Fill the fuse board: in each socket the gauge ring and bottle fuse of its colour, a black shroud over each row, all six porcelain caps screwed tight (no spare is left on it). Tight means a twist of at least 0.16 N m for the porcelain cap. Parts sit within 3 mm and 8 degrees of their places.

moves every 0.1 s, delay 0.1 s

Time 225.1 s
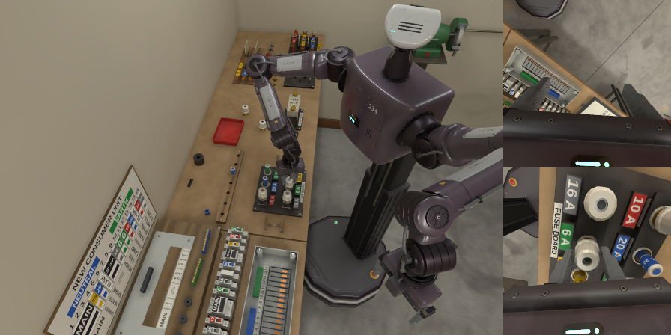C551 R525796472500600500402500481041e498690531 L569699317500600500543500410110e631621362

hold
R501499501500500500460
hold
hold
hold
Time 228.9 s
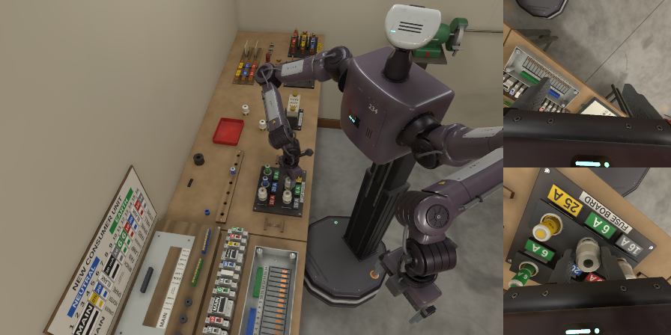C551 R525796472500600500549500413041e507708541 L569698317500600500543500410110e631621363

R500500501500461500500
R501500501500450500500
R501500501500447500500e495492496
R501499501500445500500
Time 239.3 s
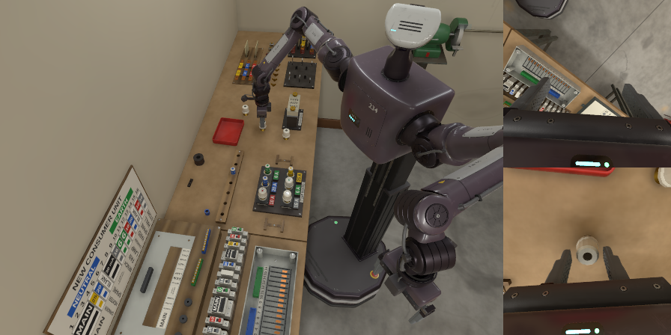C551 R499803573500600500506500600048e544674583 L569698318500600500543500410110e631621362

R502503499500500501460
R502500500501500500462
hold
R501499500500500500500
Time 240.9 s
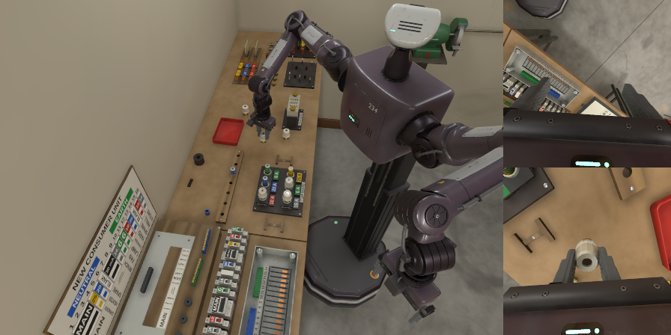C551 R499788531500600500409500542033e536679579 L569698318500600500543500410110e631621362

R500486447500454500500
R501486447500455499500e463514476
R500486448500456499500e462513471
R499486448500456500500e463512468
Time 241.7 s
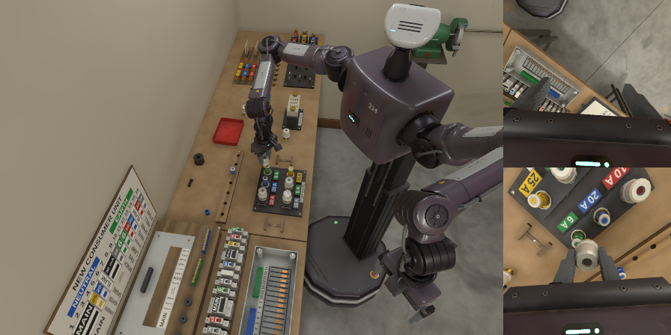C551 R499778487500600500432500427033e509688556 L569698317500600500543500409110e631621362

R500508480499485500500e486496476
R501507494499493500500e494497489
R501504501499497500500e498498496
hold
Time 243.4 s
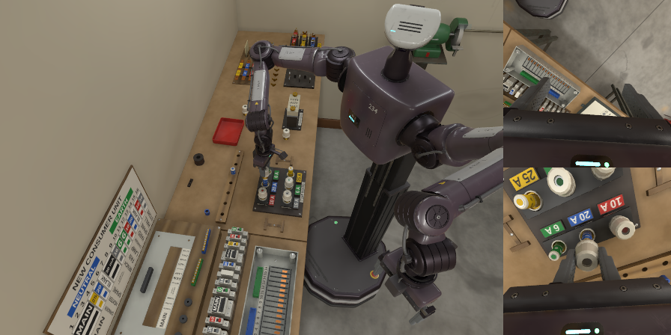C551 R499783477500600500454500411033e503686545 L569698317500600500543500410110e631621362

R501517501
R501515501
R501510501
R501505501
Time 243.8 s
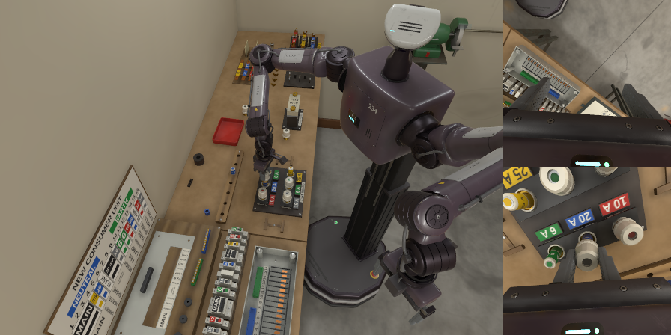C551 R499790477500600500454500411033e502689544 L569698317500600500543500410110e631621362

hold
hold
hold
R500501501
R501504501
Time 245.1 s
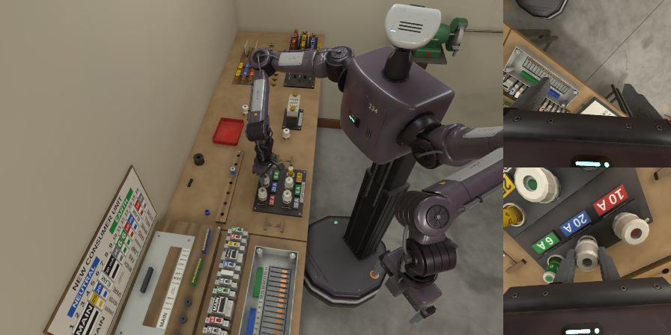C551 R499795477500600500433500426033e503692543 L569698317500600500543500410110e631621362

R501501502500556500500
R501501502500556500500e501505500
R501501502499556500500
R501501502500556500500
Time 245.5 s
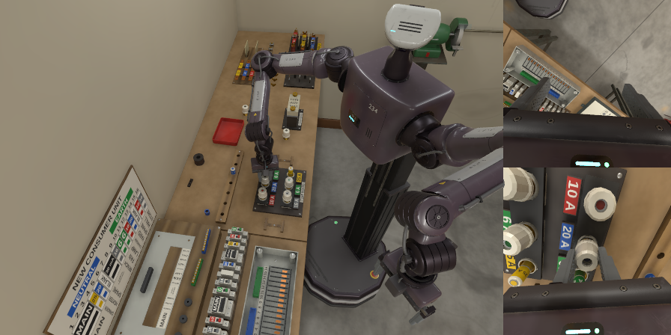C551 R499795477500600500400500498033e504695544 L569698317500600500543500410110e631621362

R501501501500555500500
R501501501499556500500
R501501502499556500500
R501501502499556500500
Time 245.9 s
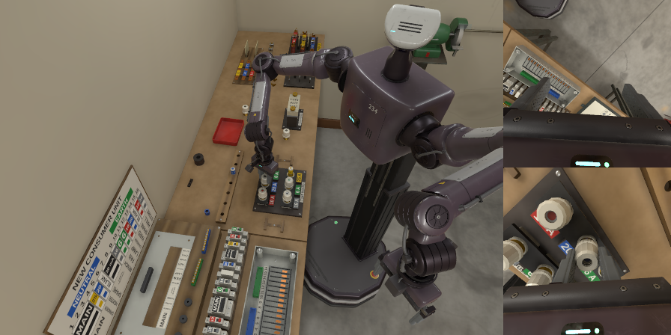C551 R499795477500600500432500573033e505698545 L569698317500600500543500410110e631621363

R501501502500556500500e502504501
R501501501499555500500
R501501501499555500500
R501501501500556500500
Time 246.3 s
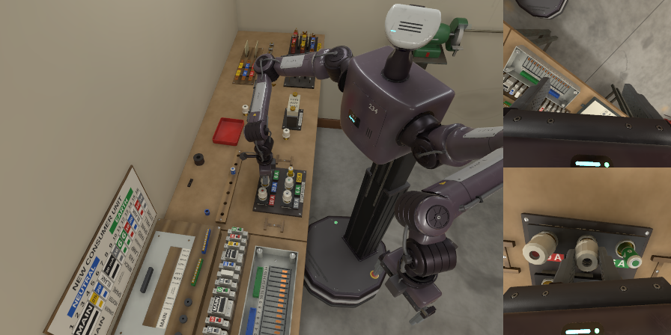C551 R499795477500600500509500600033e506700546 L569698317500600500543500410110e631621362

R501501502500556500500
R501501502500556500500
R501501502500555500500
R501501502500555500500e502505500
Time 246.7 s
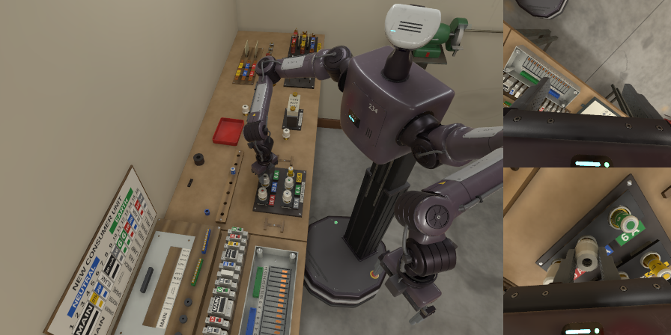C551 R499795477500600500580500560033e508704546 L569698317500600500543500410110e631621362

R501501502500556500500
R501501502500555500500e501503499
R501501502500555500500e498498498
R501501502500556500500
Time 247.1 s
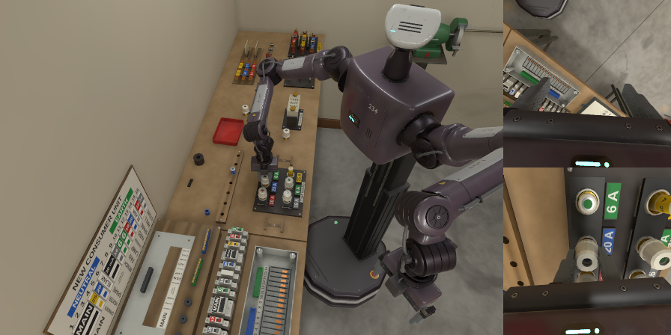C551 R499796477500600500598500481033e509705547 L569698317500600500543500410110e631621362

R501501502500556500500
R501501502500554500500
R501501502500550500500e501504499
R501501502500542500510
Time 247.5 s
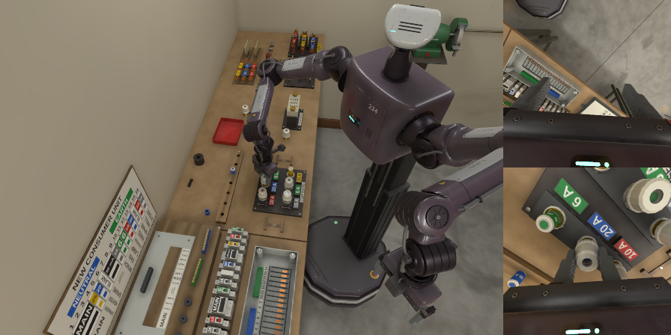C551 R499796477500600500552500415033e510707547 L569698317500600500543500410110e631621362

R501501502500525500509
hold
hold
hold
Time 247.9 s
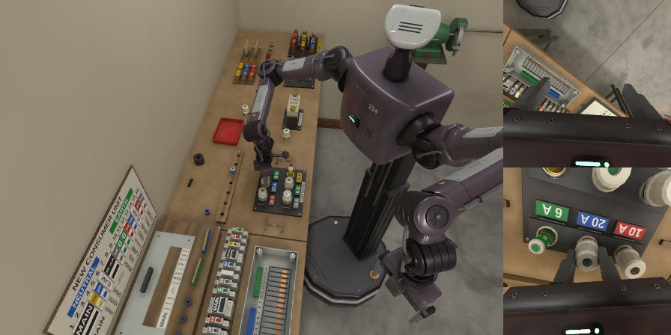C551 R499796477500600500514500401033e510707547 L569698317500600500543500410110e631621363

hold
R500499501500497500500
R501499501500480500500
R501499501500462500500
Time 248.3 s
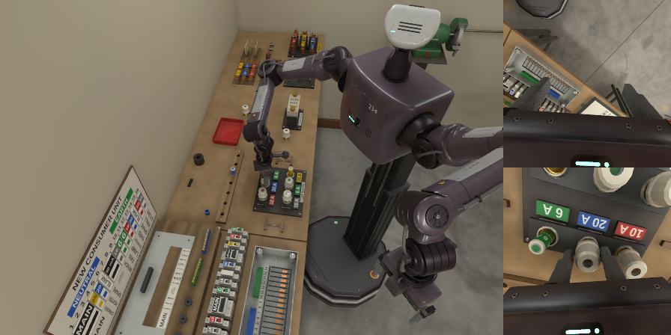C551 R499796477500600500516500401042e510707547 L569698317500600500543500410110e631621363

R501499501500451500500
R501499501500447501500
R501500501500445501500e495492498
R500500501500445500500
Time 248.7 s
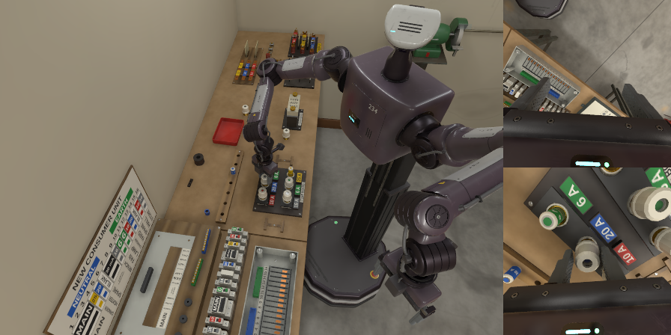C551 R499796477500600500575500434042e509706547 L569698317500600500543500410110e631621363

R500499501500445500500
R501499501500445500500
R501499501500445500500
R501500501500445500500
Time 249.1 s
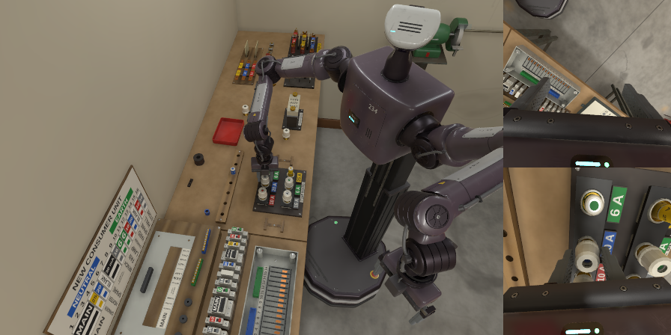C551 R499796477500600500599500511042e508703546 L569698317500600500543500410110e631621363

R501500501500445500500e495492496
R501499500500445500500
R500499500500445500500
R501499501500445500500
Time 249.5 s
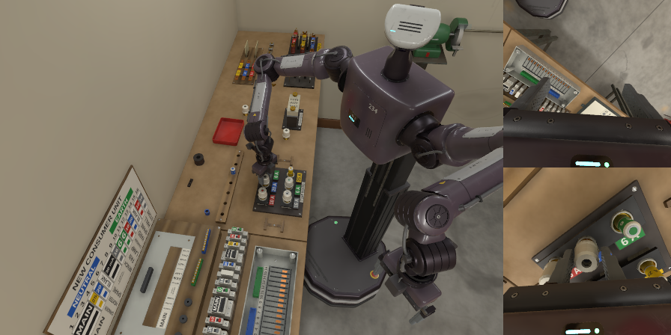C551 R499796477500600500549500587042e506699545 L569698317500600500543500410110e631621362

R501499501500445500500
R501499501499445500500
R501500501499445500500e496492497
R500500502500445501500
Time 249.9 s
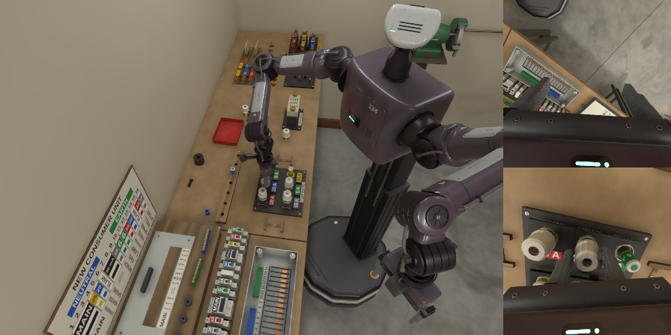C551 R499796477500600500478500598042e505698545 L569698317500600500543500410110e631621362

R500499501500445501500
R501499501500446500500
R501499501500448500500
R501500501500454500500
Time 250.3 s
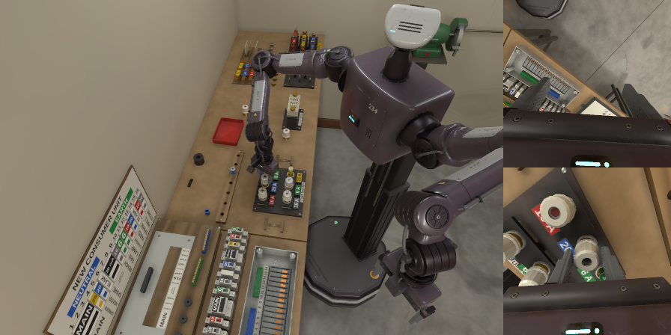C551 R499796477500600500409500541042e503694544 L569698317500600500543500410110e631621362

R501500501500473500500
R500499501500491500500
hold
R501500501500500500460
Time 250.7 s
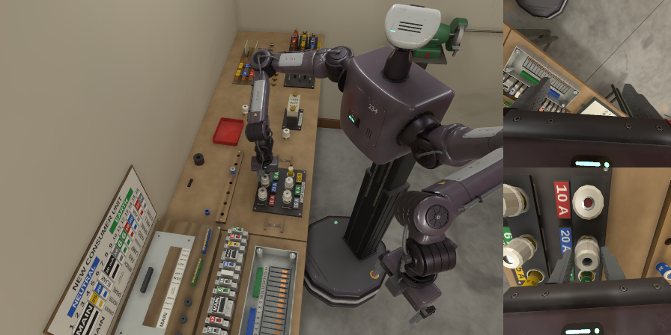C551 R499796477500600500400500508042e503693543 L569698317500600500543500410110e631621362

R501500501500500500460
R501500501500500500460
hold
R501499501500500500461
hold
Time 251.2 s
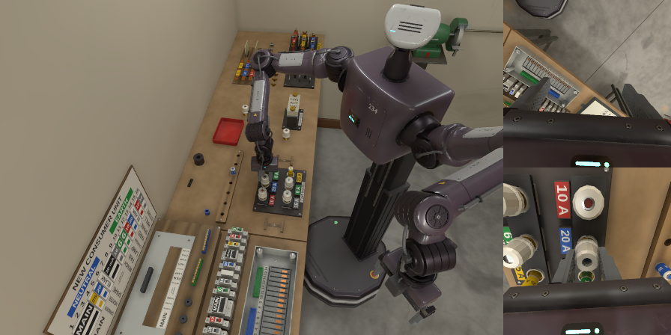C551 R499796477500600500400500508034e503693543 L569698317500600500543500410110e631621362

hold
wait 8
R501499502500520500500e499499498
R501499502500541500500
R501499502500550500500
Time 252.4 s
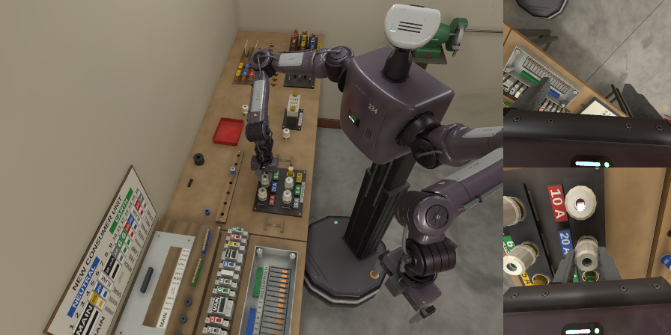C551 R499796477500600500404500528033e503693543 L569698317500600500543500410110e631621362

R501499502500553500500
R501499502500555500500
R501499502500555500500
R501499502500555500500
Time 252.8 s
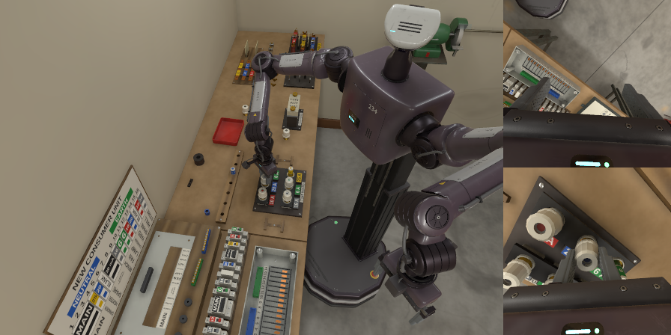C551 R499796477500600500454500589033e504696545 L569698317500600500543500410110e631621362

R501499502500555500500e501504499
R501499502500555500500
R501499502500555500500
R501499502500555500500
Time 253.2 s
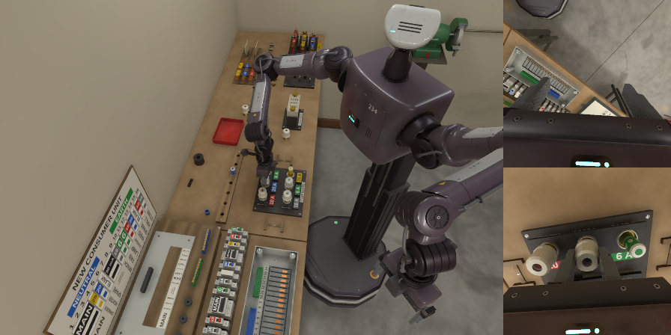C551 R499796477500600500535500594033e506699545 L569699317500600500543500410110e631621362

R501499503500555500500
R501499503500555500500
R501499503500555500500e502504500
R501499503500556500500
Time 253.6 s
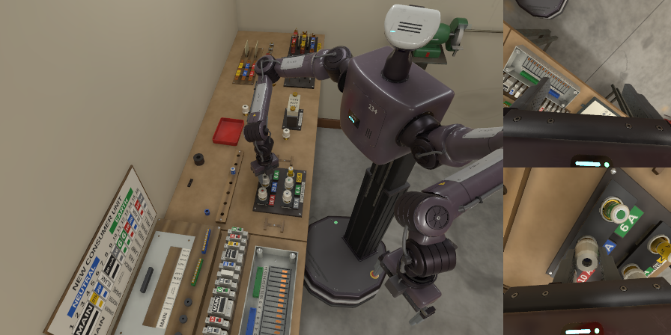C551 R499796477500600500593500536033e507702546 L569699317500600500543500410110e631621362

R501499503500555500500
R501499503500555500500
R501499503500555500500
R501499503500555500500e501503500
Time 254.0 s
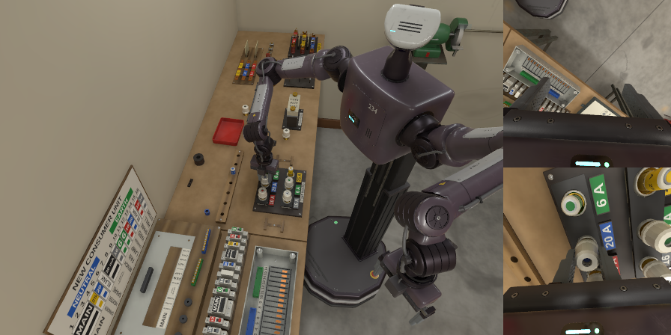C551 R499796477500600500584500446033e509705547 L569699317500600500543500410110e632621362

R502499503500555500500
R502499503500552500500
R502499503500545500510
R502499503500527500508
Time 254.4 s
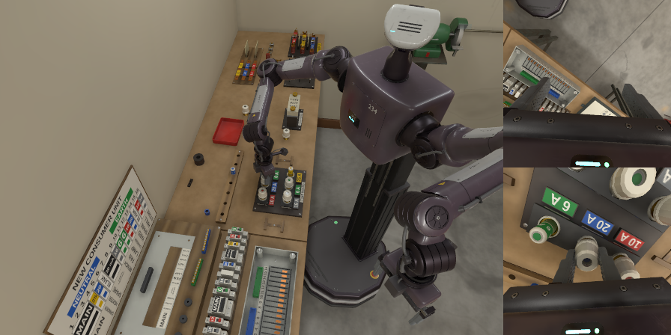C551 R499796477500600500523500403033e510707547 L569699317500600500543500410110e632621362

R502499502500510500500
hold
hold
hold
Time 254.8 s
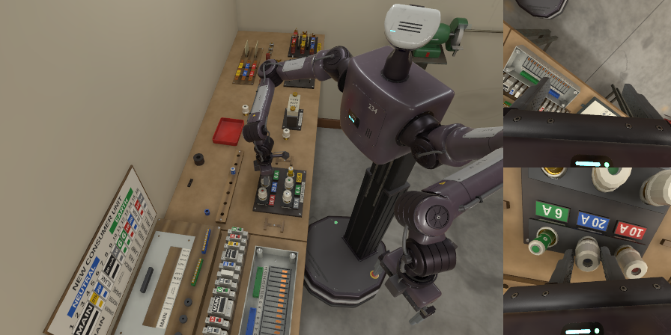C551 R499796477500600500514500401041e511707547 L569698317500600500543500409110e631621362

R500499501500496500500
R500499501500479500500
R500500500500461500500
R501500500500451500500e495493498
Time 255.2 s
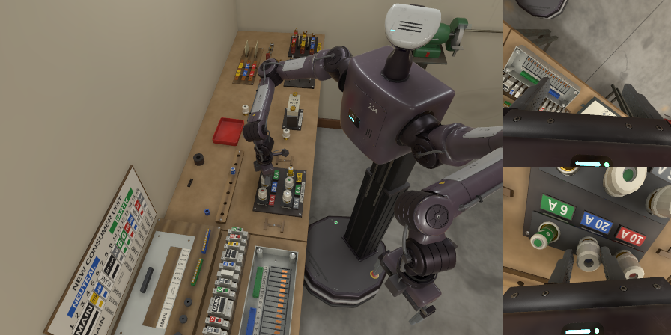C551 R499796477500600500543500410041e510707547 L569698317500600500543500409110e631621362

R501499501500447500500
R500499501500446500500
R501500501500445500500
R501499501500445500500
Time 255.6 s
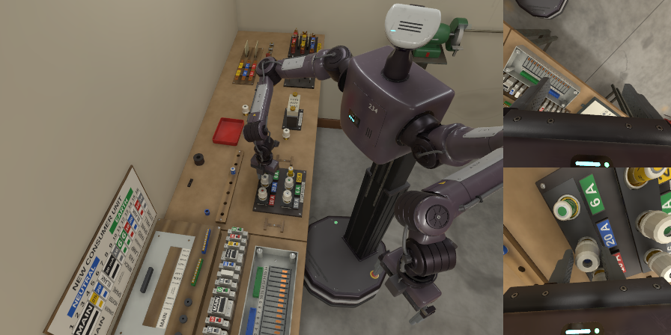C551 R499796477500600500592500460041e509705547 L569698317500600500543500410110e631621362

R501499502500445500500
R500499501499445500500e496493498
R500500501499445500500
R501500501500445501500
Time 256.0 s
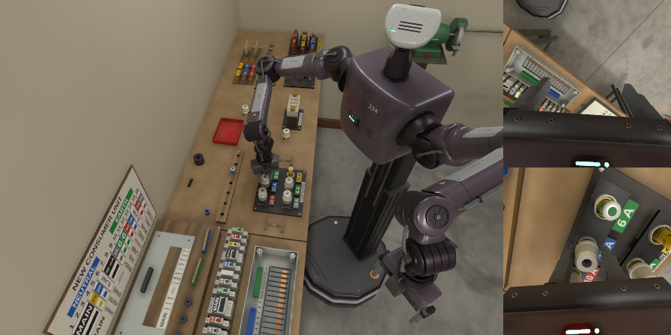C551 R499796477500600500591500541041e507702546 L569698317500600500543500410110e631621362

R502499501500445501500
R501499500500445500500
R501500501500445500500e495492496
R500499501500445500500
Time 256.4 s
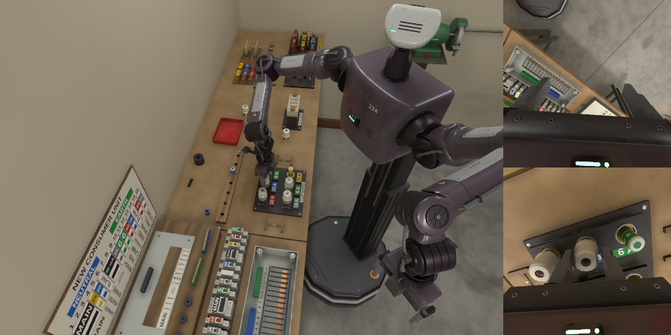C551 R499796477500600500520500598041e506699545 L569698317500600500543500410110e631621362

R500499501500445500500
R501500501500445500500
R501500501500445500500
R501499501500445500500
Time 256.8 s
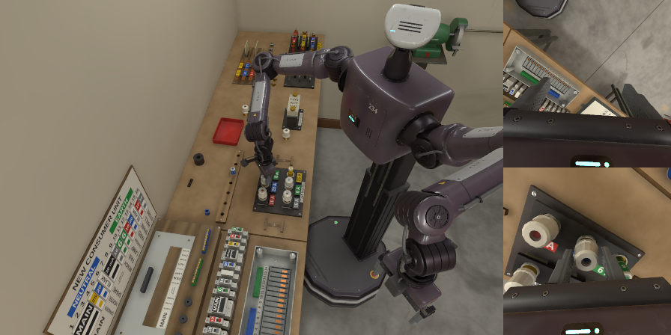C551 R499796477500600500449500586041e505697545 L569698317500600500543500410110e631621362

R501499501499446500500e496492496
R501499501499448500500
R500499501500454501500
R501500501500473500500
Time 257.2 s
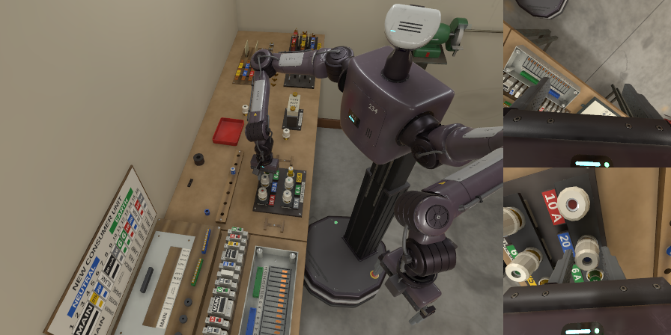C551 R499796477500600500403500524041e503694544 L569698317500600500543500410110e631621362

R501500501500491500500
hold
R501499501500500500460
hold
hold
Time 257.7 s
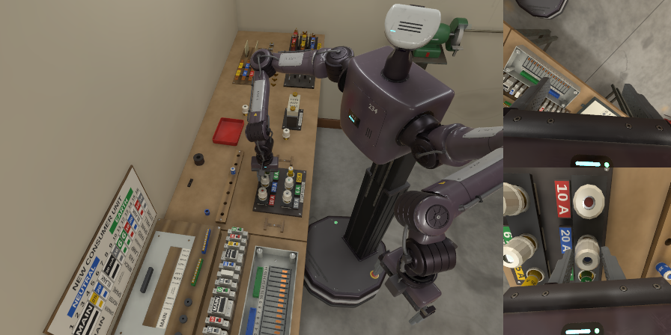C551 R499796477500600500400500508041e503693543 L569698317500600500543500410110e631621362

hold
hold
R501500501
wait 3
R501500501500520500500
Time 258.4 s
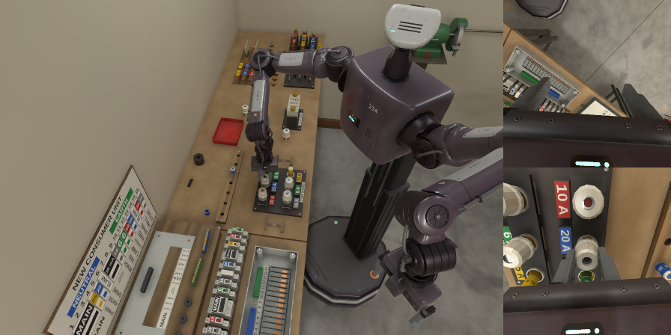C551 R499796477500600500400500508033e503693543 L569698317500600500543500410110e631621362

R501500501500541500500
R501500501500550500500
R501500501500553500500e501504501
R500500501499555500500
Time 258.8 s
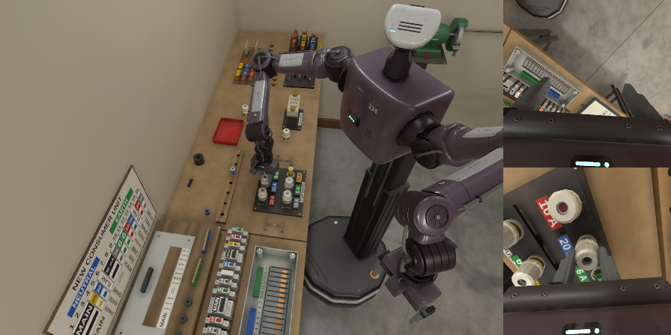C551 R499796477500600500416500554033e504695544 L569698317500600500543500410110e631621362

R500500501500555500500
R500500501500555500500
R500500502499555500500
R500500502500555500500
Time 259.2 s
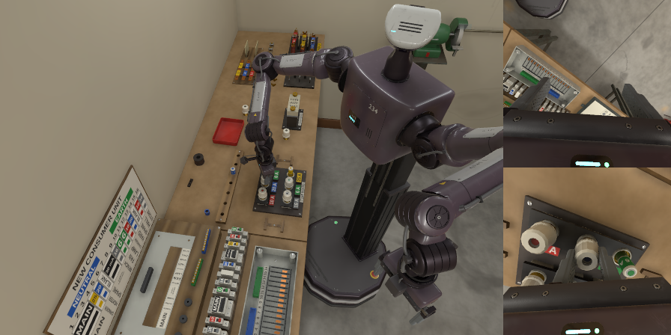C551 R500796477500600500484500599033e505698545 L569698317500600500543500410110e631621362

R500500502500555500500e501503500
R500500502500556500500
R500500503500556500500
R500500503500555500500
